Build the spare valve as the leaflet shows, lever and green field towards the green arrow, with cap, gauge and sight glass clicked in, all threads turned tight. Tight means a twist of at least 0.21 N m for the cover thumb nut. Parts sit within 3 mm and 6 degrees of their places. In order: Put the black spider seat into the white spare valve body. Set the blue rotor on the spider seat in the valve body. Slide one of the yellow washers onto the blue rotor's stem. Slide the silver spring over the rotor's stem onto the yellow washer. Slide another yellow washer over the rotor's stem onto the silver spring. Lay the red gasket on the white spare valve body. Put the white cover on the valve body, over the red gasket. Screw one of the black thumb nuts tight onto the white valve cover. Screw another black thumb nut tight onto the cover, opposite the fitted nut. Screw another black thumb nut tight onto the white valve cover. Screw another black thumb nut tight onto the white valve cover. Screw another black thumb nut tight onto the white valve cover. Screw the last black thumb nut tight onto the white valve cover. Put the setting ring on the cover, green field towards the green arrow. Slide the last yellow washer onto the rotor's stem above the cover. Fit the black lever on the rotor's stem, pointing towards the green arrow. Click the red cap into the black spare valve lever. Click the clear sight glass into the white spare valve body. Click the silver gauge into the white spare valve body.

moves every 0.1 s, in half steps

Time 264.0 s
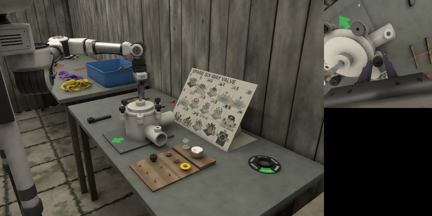C521 R472597542500600500459500591034e382532542

R500500500500380500500
R500500500500380500500
R500500500500382500500
R500500500500382500500
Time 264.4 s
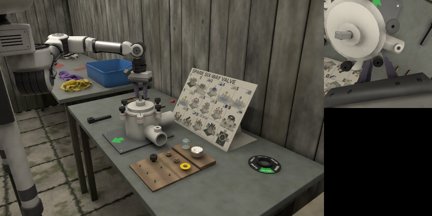C521 R472597542500600500405500531034e382529542

R500500500500382500500
R500500500500380500500e501486498
R500500500500380500500
R500500500500382500482
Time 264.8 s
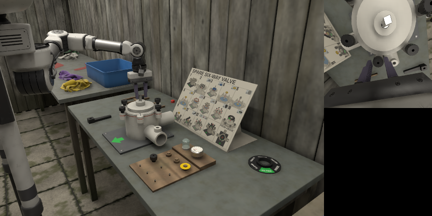C521 R472597542500600500413500450034e383526541

R500500500500382500500
R500500500500388500500
R500500500500426500500
hold
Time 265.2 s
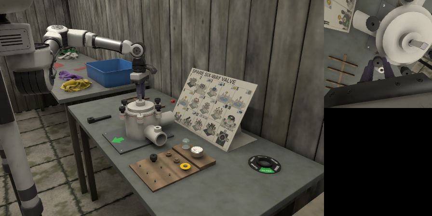C521 R472597542500600500468500405025e383521540

hold
hold
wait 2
R502500499500546500500
R502500499500594500500
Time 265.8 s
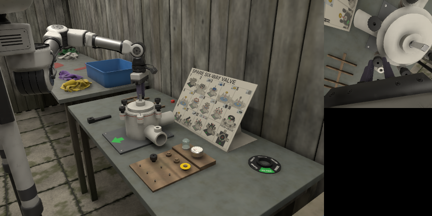C521 R472597542500600500461500408025e383521540

R502500499500618500500
R502498499500620500500
R502498499500622500500e496532507
R502498499500622500500
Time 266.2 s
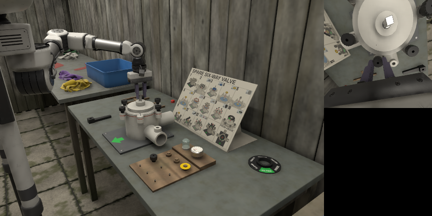C521 R472597542500600500406500466025e382526541

R502498499500622500500
R500498500500622500500
R500498500500622500500
R500498500500620500500
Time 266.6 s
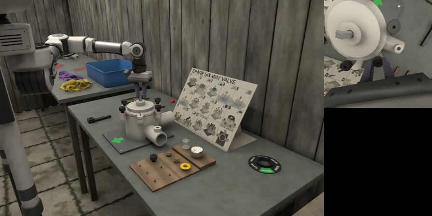C521 R472597542500600500412500548025e382530542

R500498500500620500500
R500498500500620500500
R500498500500620500500
R500498500500618500500
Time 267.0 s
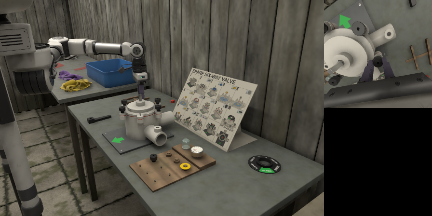C521 R472597542500600500467500594025e382534542

R500498500500618500500
R500498500500618500500
R500498500500620500500
R500498500500620500500
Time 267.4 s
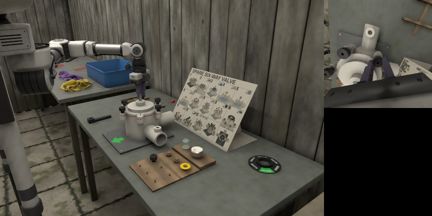C521 R472597542500600500547500588025e382536543

R500498500500620500500
R501498502499618498500
R501498502499618498500
R501498502501620498500
